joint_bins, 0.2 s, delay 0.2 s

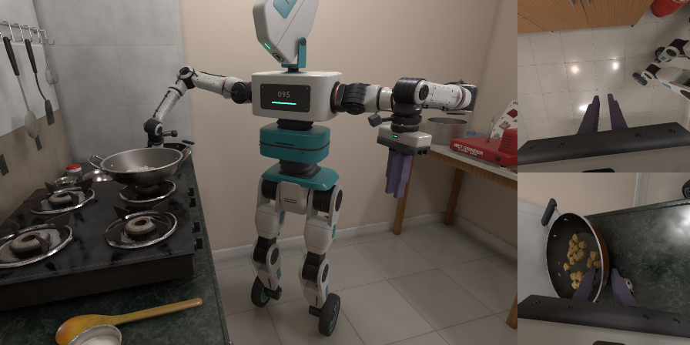R joints 6 103 -47 99 76 -79 60, 167 -669 46, -46 -39 -80, 61 52 -60, 36. L joints 125 85 -115 111 -84 98 -14, 370 437 199, 0 0 -100, -64 -76 0, 20. Torso joints 386. Base. Camera 1189 500 545, -80 -47 -36, -50 86 -2

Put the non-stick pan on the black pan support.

129 121 132 117 130 122 127 72 128 128 128 128 128 128 128 40 128 128 128 128
